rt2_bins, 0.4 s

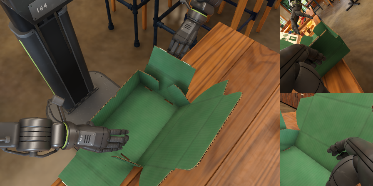R 456 -159 914, -17 53 -83, 92 39 7, 81, tips 12 -15 101, 17 91 103, 4 94 103, -10 92 101, -24 89 85. L 418 202 889, 0 -14 -99, -4 99 -14, 81, tips 13 11 103, 18 -89 104, 3 -90 105, -11 -90 102, -24 -87 86. Base. Camera 702 -281 1532, -36 37 -86, 74 67 -2

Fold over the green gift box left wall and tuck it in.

0 146 120 126 104 96 204 12 128 133 130 128 122 129 128 122 129 128 122 128 128 125 130 128 128 128 128 128 128 0 128 128 128 128 128 128 128 129 128 128 128 128 128 128 128 128 128 128
